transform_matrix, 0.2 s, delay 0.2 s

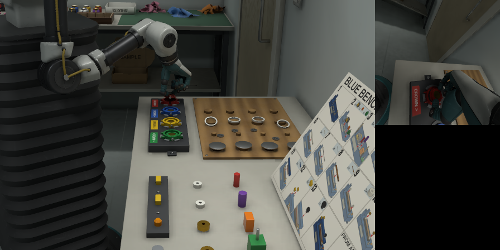R 326 -225 37, -17 -3 -99, 91 38 -16, 13, tips 17 27 107, 17 66 108, 6 43 68, -10 41 61, -22 40 55. Base. Camera -411 -1452 551, 50 77 -39, 84 -54 2
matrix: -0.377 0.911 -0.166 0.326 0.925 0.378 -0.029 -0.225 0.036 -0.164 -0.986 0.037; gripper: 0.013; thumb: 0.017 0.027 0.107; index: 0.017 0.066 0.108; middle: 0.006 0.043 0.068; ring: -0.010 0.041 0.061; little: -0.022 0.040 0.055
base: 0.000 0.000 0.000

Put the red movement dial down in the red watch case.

matrix: -0.344 0.922 -0.176 0.325 0.936 0.352 0.014 -0.226 0.075 -0.160 -0.984 0.034; gripper: 0.000; thumb: 0.017 0.029 0.106; index: 0.017 0.063 0.107; middle: 0.006 0.043 0.069; ring: -0.011 0.042 0.061; little: -0.021 0.040 0.055
